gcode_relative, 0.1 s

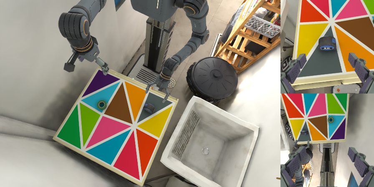R 607 9 475, 0 0 -100, 0 -100 0, 106. L 469 253 92, 68 0 -74, 0 -100 1, 106. Camera 808 333 1090, -30 -16 -94, -51 86 1

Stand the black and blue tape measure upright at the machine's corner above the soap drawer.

T2 G91 G1 X12.1 Y0.3 Z-13.0
